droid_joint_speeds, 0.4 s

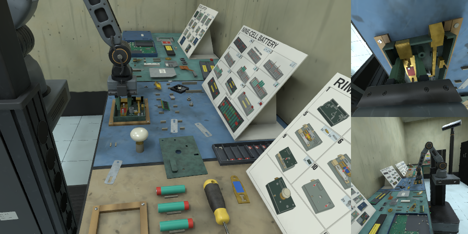R joints 88 25 134 0 21 -88, 69 -316 819, 0 0 -100, -1 -100 0, 26. Torso joints 479. Base. Camera -700 -377 1225, 85 -14 -51, -14 -99 4

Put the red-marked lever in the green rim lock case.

[0.00, 0.00, 0.00, 0.02, -0.01, -0.02, 0.56, 0.000, 0.000, 0.000, 0.000]
